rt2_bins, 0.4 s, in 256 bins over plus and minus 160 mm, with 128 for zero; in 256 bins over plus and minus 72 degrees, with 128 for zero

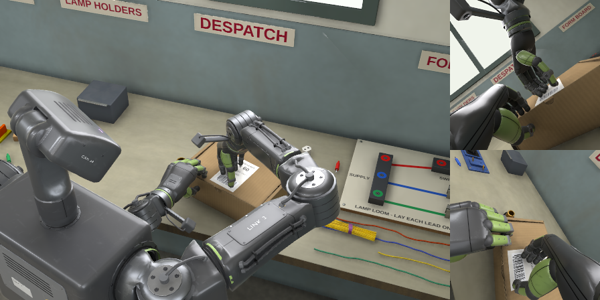R 519 -1 101, -11 -11 -99, 65 75 -15, 42, tips 15 17 125, 21 74 125, 4 74 125, -12 77 122, -27 79 109. L 478 62 79, 72 8 -69, -68 -6 -73, 23, tips 15 -28 125, 21 -66 125, 4 -67 125, -12 -65 122, -27 -68 109. Base. Camera -381 -629 1114, 62 44 -64, 57 -82 0

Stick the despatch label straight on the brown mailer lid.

0 159 127 129 128 128 128 133 128 128 128 128 129 128 128 130 128 128 128 128 128 128 128 128 128 128 128 128 128 201 128 128 128 127 128 128 128 128 128 128 128 128 128 128 128 128 128 128
